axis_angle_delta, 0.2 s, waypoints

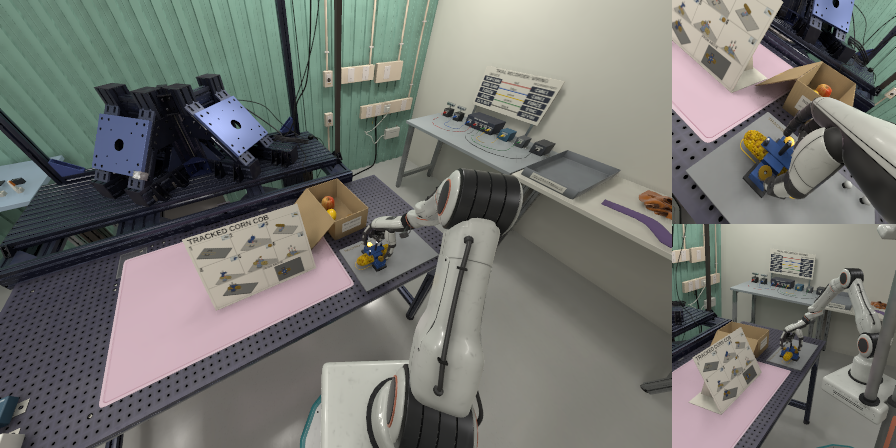R 633 -35 87, -14 15 -98, 72 69 0, 60, tips 21 11 177, 22 122 178, 9 62 105, -14 58 94, -30 55 84. Base. Camera 24 154 848, 71 -2 -71, -3 -100 0

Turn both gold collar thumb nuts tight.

position: -0.1 0.0 -0.9; rotation: 0.00 0.01 -1.00 29.6; gripper: 5.7; thumb: 0.3 0.2 0.0; index: -0.1 -0.2 0.0; middle: 0.0 0.0 -0.1; ring: 0.0 0.1 -0.1; little: 0.0 0.0 0.0
base: 0.0 0.0 0.0
